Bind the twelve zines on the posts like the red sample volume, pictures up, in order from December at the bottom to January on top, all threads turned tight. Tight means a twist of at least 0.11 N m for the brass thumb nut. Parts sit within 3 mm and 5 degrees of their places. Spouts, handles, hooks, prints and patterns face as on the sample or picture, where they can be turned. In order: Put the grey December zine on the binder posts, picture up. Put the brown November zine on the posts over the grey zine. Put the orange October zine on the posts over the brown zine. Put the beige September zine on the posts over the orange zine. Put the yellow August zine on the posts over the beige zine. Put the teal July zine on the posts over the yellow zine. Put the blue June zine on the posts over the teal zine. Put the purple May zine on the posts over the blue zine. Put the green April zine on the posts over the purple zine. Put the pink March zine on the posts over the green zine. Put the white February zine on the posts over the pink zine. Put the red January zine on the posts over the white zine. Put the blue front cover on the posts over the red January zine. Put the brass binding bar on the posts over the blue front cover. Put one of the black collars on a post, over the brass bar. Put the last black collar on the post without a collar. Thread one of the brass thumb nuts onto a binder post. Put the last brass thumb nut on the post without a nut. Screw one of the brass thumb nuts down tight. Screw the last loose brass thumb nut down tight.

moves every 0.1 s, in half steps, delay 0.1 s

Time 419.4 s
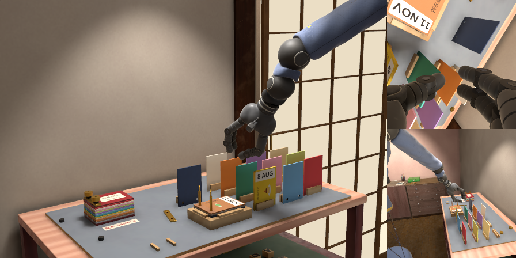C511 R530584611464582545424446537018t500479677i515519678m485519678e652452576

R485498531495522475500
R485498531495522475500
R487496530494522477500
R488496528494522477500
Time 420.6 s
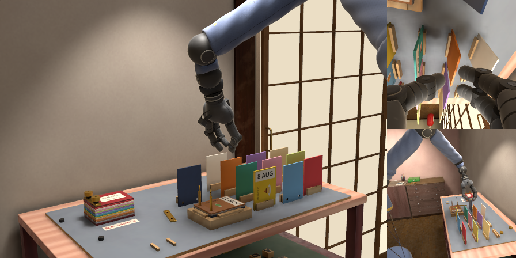C511 R522585630527590535435490575018t500479677i515519678m485519678e589448578

R490526520495518482500
R495526515496514484500
R498522508497510489500
R499510502
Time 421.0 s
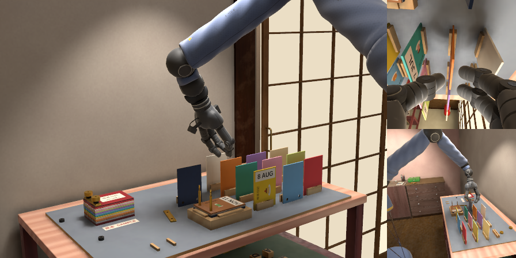C511 R521591634541587528443500582018t500479677i515519678m485519678e572454577

R501500498
hold
hold
R502506499
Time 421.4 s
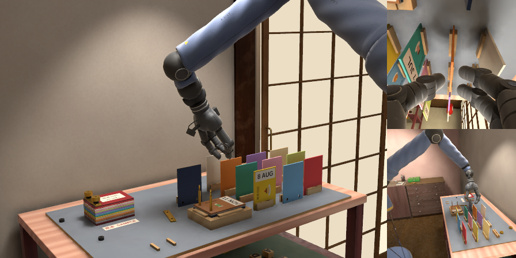C511 R520591634541587528443500582018t500479677i515519678m485519678e571454577

R502518499
R504532499
R503536497t500504500i500496500m500495500
R503532497t500505500m500494500
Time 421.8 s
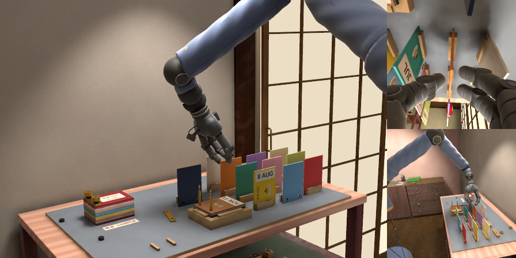C511 R521597634541587528443500582017t500480677i515519678m485519678e569458578

R503524497t500505500i500495500
R503512497t500505500i500495500m500494500
Rt500505500i500495500m500494500
Rt500505500i500495500m500494500
